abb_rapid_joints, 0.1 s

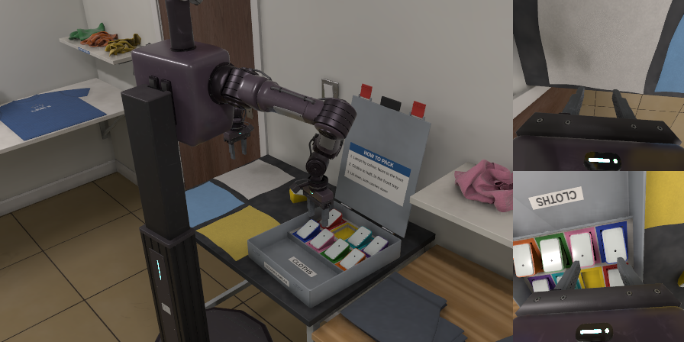R joints 50 83 -98 118 -48 -24 -48, 265 -347 103, 0 0 -100, 29 96 0, 67. L joints 79 38 -121 81 -51 -3 37, 481 247 82, 0 0 -100, -99 13 0, 51. Torso joints 901. Base. Camera -972 -1297 1137, 62 62 -48, 68 -73 -6
T_ROB_R: MoveAbsJ [50.0,83.3,-97.6,118.1,-47.7,-24.4,-47.6], vmax, fine, tool0;
T_ROB_R: g_MoveTo 67.1;
T_ROB_L: MoveAbsJ [79.3,38.4,-121.2,80.9,-51.1,-2.8,36.6], vmax, fine, tool0;
T_ROB_L: g_MoveTo 51.0;
Set_torso [900.8];
Set_base [0.0,0.0,0.0];

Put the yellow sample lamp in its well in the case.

T_ROB_R: MoveAbsJ [55.2,75.1,-101.0,118.6,-52.2,-27.6,-36.5], vmax, fine, tool0;
T_ROB_R: g_MoveTo 69.1;
T_ROB_L: MoveAbsJ [79.4,38.5,-121.1,81.1,-51.1,-2.8,36.6], vmax, fine, tool0;
T_ROB_L: g_MoveTo 51.6;
Set_base [-0.2,-0.1,0.0];
